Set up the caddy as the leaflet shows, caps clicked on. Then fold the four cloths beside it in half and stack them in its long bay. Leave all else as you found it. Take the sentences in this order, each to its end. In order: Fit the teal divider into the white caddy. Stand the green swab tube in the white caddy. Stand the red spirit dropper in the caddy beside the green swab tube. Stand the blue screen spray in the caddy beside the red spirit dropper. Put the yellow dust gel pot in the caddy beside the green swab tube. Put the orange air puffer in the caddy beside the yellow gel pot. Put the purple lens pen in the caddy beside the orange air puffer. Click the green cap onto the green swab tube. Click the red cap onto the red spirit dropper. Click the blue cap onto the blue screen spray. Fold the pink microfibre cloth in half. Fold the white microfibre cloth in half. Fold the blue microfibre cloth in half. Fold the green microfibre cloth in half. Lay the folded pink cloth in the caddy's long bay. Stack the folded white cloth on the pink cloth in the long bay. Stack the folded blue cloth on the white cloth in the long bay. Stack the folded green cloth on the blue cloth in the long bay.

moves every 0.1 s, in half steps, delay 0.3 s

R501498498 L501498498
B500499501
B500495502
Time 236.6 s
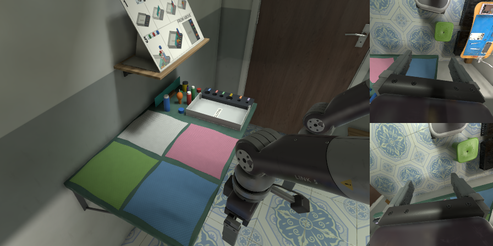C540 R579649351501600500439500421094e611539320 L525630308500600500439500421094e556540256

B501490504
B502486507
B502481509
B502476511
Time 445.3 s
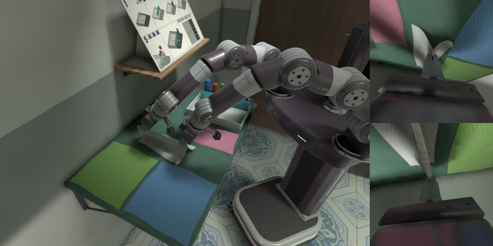C540 R451662429447579530452501412002e537583435 L493661403466590527452508412002e570571382

R535468461498500493500 L533470461496500494500
R535476459496500492500 L533476459496500494500
R534482457496500492500 L535482455494500494500
R535486453496500492500 L535486453494500494500
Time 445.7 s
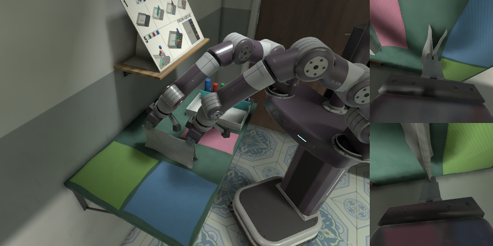C540 R458655421450582528453502412002e542576432 L500654396470592525452508413002e575563378

R536488451494500492500 L534490450494500494500
R539492450494500492500 L537492449492502493500
R539496450496500492500 L539496450492502493500
R539498454496500492500 L537498456494500494500
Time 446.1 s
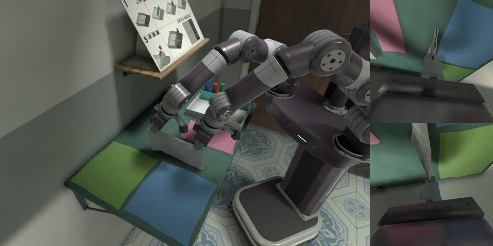C540 R465651412455586526453502412002e546573429 L507650386474594522453507412002e580558374

R527498471 L524500472496500494500
hold
L502500501
hold
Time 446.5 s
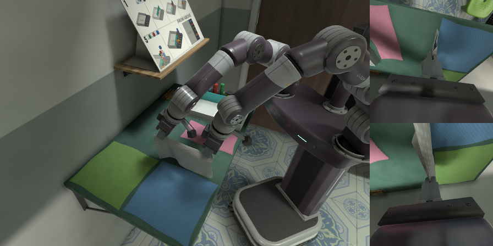C540 R472650402460588523453502412002e549572424 L515650376478596518452505412002e584554371

hold
hold
hold
hold
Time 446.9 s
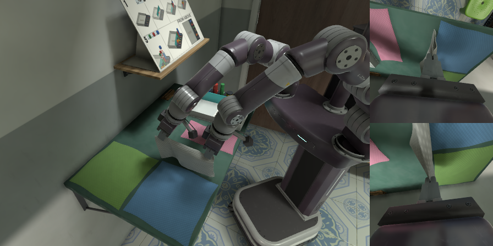C540 R473651401460589523453502412002e549572424 L515650376479596517452505412002e584554370

L502498501
hold
hold
hold
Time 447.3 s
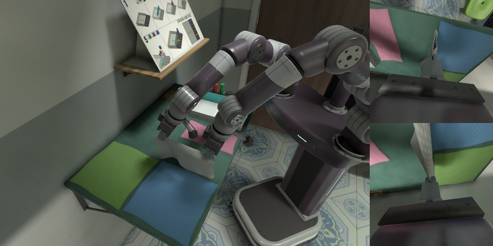C540 R473651401460589523453502412002e549572424 L515650376479596517452505412002e584554370

hold
hold
hold
hold
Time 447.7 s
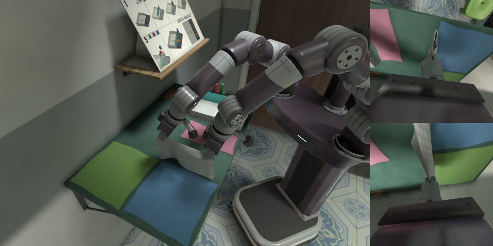C540 R473651401460589523453502412002e549572424 L515650376479596517452505412002e584554370

hold
hold
hold
hold
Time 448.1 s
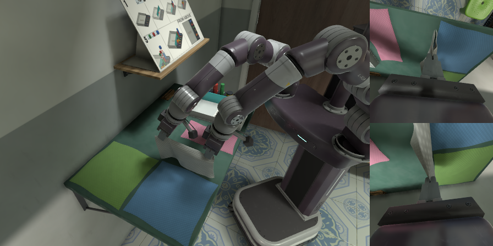C540 R473651401460589523453502412002e549572424 L515650376479596517452505412002e584554370

hold
hold
hold
hold
R508500501498500499500 L508500501497500501500
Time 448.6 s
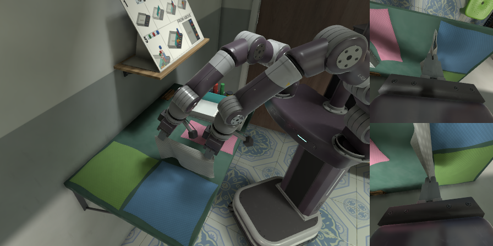C540 R473651401460589523453502412002e549572424 L515650376479596517452505412002e584554370

R515504501 L514504503496500501500
R518510504499500497500 L517508506494500500500
R518514508497502497500 L518512510494500500500
R514516513 L512514513494498500500
R513516517498500499500 L511518517496500501500
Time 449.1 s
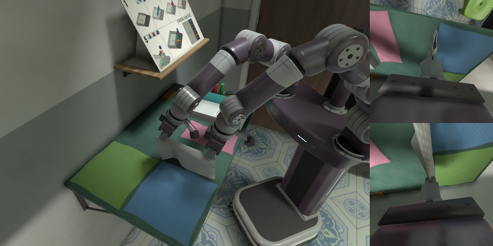C540 R475652401461589522453501412002e550571424 L517651376479597514452502412002e585553371

R514520522 L514522522496500501500
R515522524498500499500 L517522525
R514522526496500501500 L517520525497500501500
R513518524 L514520522496500501500
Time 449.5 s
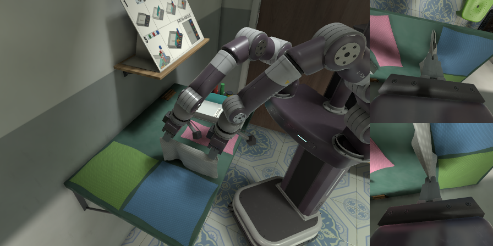C540 R477656405462590521452500412002e551569426 L519655379479597510453499412002e585554374

R514518522498500499500 L514518522
R514518522496500499500 L514520520498500499500
R515522524 L514520522497500501500
R515522524497500501500 L515522524
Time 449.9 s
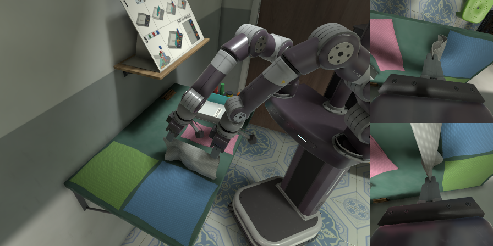C540 R480661410462590519453498412002e551568428 L522660385478597508453497412002e584555377

R515524524 L517524525498500499500
R515524524497500501500 L517526523498500499500
R514526526 L517526525497500501500
R514524526497500501500 L517524525497500501500
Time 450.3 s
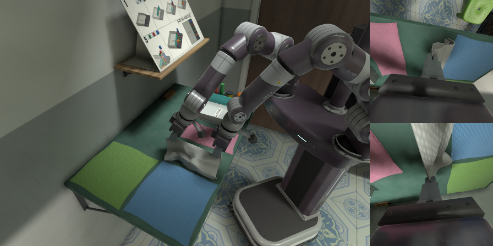C540 R483666415462591517453496412002e551567431 L525665389478597506453495412002e583557381

R515522524 L516524522498500499500
R514520522498500499500 L514522520498500499500
R512520521498502499500 L512518519497500501500
R511516518497500501500 L512516519497500501500
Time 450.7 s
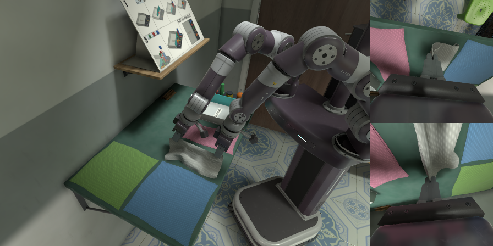C540 R485671420461591515453495412002e550567433 L528670394478597505453494412002e582559384

R511516518 L513516517
R511514517499500502500 L513516517
R510512514 L510514514
R509510511 L507510509497500501500
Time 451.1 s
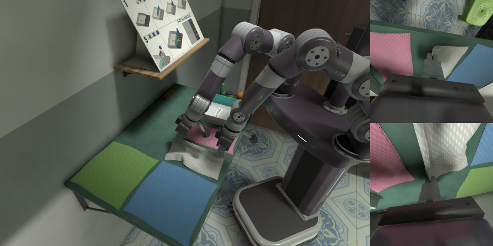C540 R488675424461591514453493412002e550568435 L530675398478597503453492412002e581561387

L507504505
hold
hold
hold
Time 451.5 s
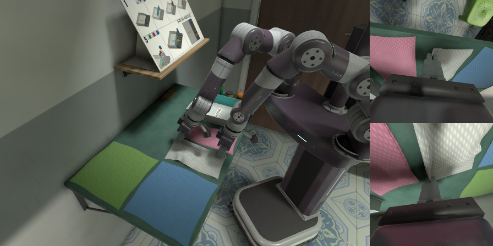C540 R489678427461591514453493412002e550569436 L531678401477597502453491412002e580563390

hold
hold
R499498502
hold
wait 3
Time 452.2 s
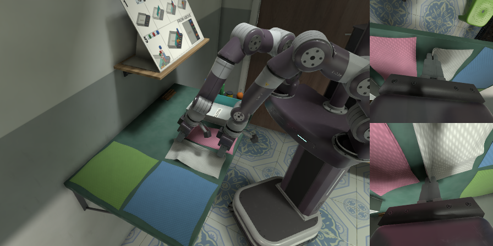C540 R489678427461591514453493412002e550570436 L531678401477597502453491412002e581563390

R502498501499500502540 L503498499500500500540
R502498501499500502540 L503498499500500500540
R502498501500500500540 L503498499500500500540
R503498499500500500512 L500498500500500500512
hold
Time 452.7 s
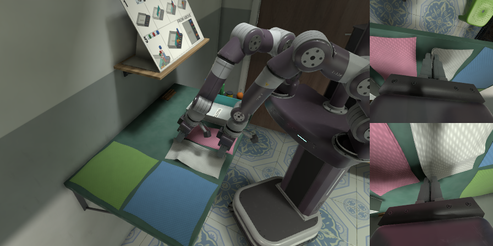C540 R489678427460591513453492412023e550570436 L531678401477597502453491412023e581563390

hold
R502496501 L504496501
R505490504 L505492504
R506482506 L505488504
R508476507 L505484504
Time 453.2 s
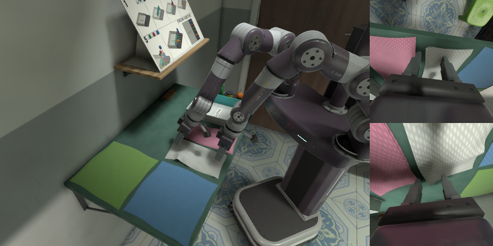C540 R489678427460591513453492412050e550570436 L531678401477597502453491412050e581563390

R509474505 L507480505
R512472502 L509476505
R515476501499500496500 L510476501
R515482499498502489500 L511478499
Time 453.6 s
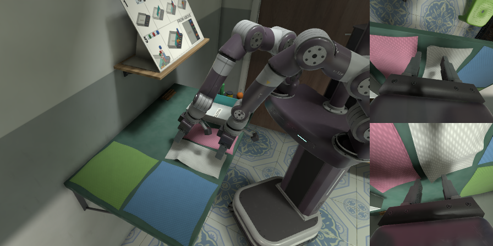C540 R490675428460591513453492412050e551567437 L532676402477597502453491412050e582561390

R518488498495502483500 L510482497499502497500
R520492498492502480500 L513486494498502493500
R522494497491504478500 L515488493499502489500
R527496497491504478500 L518490491498504487500
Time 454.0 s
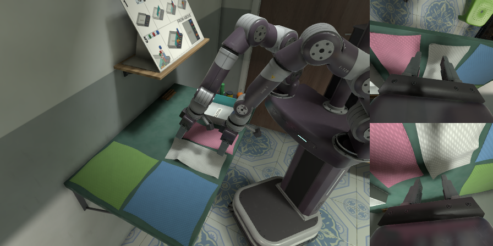C540 R492671428464592513452493413050e553563439 L534671403477597502453491412050e585558390

R527496497493502478500 L520494490497504484500
R524498498493502478500 L520496490497504484500
R520498498493502478500 L518496491499504485500
R518498498492502480500 L518496491499504485500
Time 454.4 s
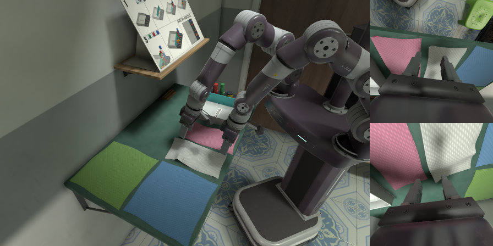C540 R497669428480598507449496414050e551560441 L537668401486599501450494414050e586556389

R516496497493502483500 L515496493499504489500
R515496499494502487500 L511498493499502491500
R511496499496502492500 L508498494
L505498498499500497500
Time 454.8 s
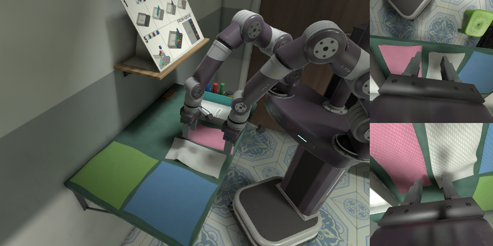C540 R501669428494600503447499415050e550561442 L540668399496600501447498415050e585556388

R503498499
hold
hold
B503502500
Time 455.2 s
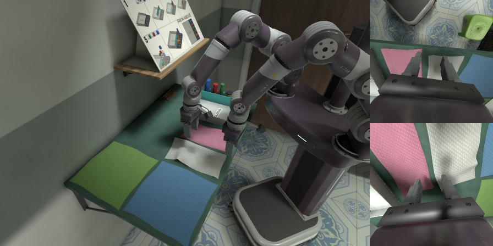C540 R503669427500600500446500416050e549561443 L542668398500600500447500415050e584557388

B510506502
B521512504
B533519506
B542525507
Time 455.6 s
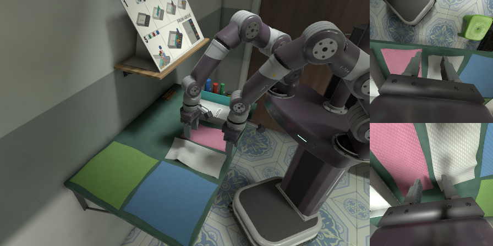C540 R502669427500600500446500416050e549561443 L541667398500600500447500415050e584557387

B549529508
B553531509
B555532509
B554532509
